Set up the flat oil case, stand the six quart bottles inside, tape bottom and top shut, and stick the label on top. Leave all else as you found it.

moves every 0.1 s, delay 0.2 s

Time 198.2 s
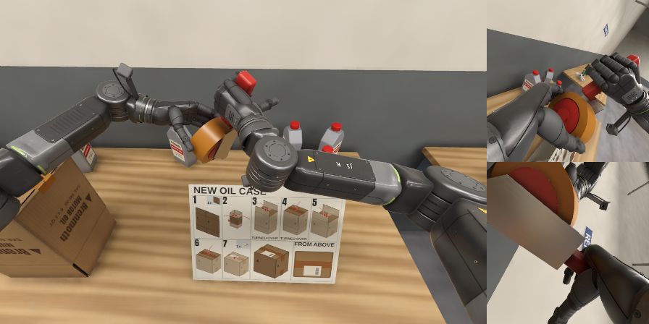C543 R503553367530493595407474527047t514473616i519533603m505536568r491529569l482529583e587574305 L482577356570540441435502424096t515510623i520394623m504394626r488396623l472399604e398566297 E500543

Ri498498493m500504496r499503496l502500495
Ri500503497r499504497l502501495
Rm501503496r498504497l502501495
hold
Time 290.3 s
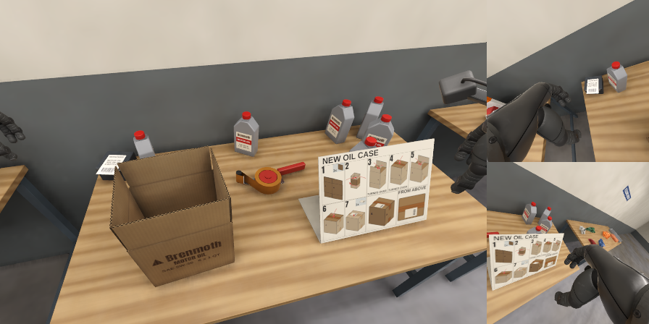C543 R592562313509599511564486576058t515510625i524583625m506583625r490540566l478539560e638540250 L373577348513599507549500413058t515490625i524417625m506417625r490460566l478461560e366551248 E500543

B517490442
B514492452
B510494465
B506496478
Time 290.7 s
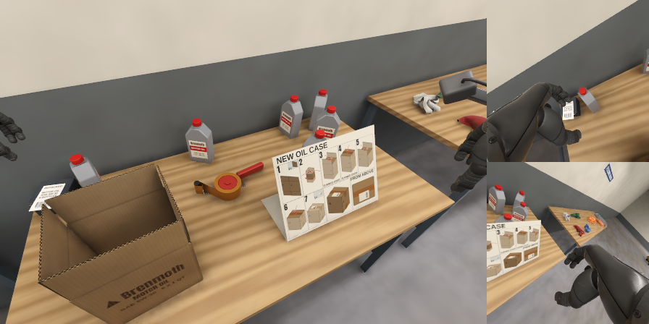C543 R592562313509599511564486576058t515510625i524583625m506583625r490540566l478539560e638540250 L373577348512599507549500413058t515490625i524417625m506417625r490460566l478461560e366551247 E500543

hold
hold
hold
hold
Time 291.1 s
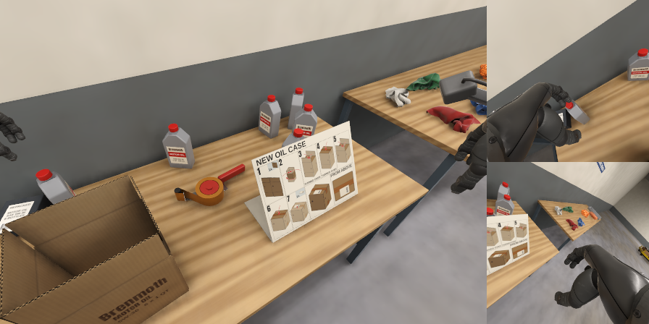C543 R592562313508599511564486576058t515510625i524583625m506583625r490540566l478539560e637540249 L373577348512599507549500413058t515490625i524417625m506417625r490460566l478461560e365551247 E500543

hold
hold
hold
hold
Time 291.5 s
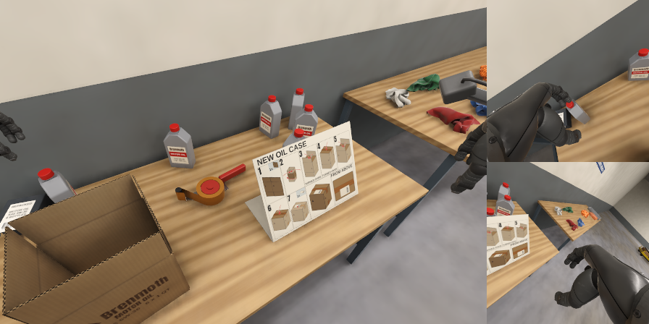C543 R592562313509599511564486576058t515510625i524583625m506583625r490540566l478539560e638540250 L373577348512599507549500413058t515490625i524417625m506417625r490460566l478461560e366551248 E500543

hold
L497503503
L493509507
L487517513
